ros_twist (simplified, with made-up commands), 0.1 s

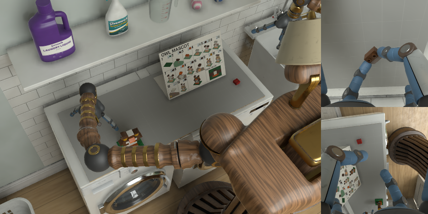R 474 -476 439, 0 0 -100, -62 79 0, 44, tips 0 -32 179, 143 0 160, 0 32 179, -145 0 158. L 699 501 86, 0 1 -100, -67 74 0, 25, tips 0 21 178, 130 0 169, 0 -23 178, -130 0 170. Base. Camera -266 742 1674, 46 -32 -83, -50 -86 5

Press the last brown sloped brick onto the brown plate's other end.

right_twist: {linear: {x: 0.000, y: 0.000, z: 0.000}, angular: {x: 0.00, y: 0.00, z: 0.00}}
right_gripper: {position: 0.044}
right_thumb: {thumb_x: 0.000, thumb_y: 0.000, thumb_z: 0.000}
right_index: {index_x: 0.000, index_y: 0.000, index_z: 0.000}
right_middle: {middle_x: 0.000, middle_y: 0.000, middle_z: 0.000}
right_ring: {ring_x: 0.000, ring_y: 0.000, ring_z: 0.000}
left_twist: {linear: {x: -0.163, y: -0.197, z: 0.120}, angular: {x: 0.01, y: -0.01, z: 0.87}}
left_gripper: {position: 0.010}
left_thumb: {thumb_x: 0.000, thumb_y: 0.000, thumb_z: 0.000}
left_index: {index_x: -0.029, index_y: 0.000, index_z: 0.016}
left_middle: {middle_x: 0.000, middle_y: 0.000, middle_z: 0.000}
left_ring: {ring_x: 0.029, ring_y: 0.000, ring_z: 0.016}
cmd_vel: {linear: {x: 0.000, y: 0.000}, angular: {z: 0.00}}
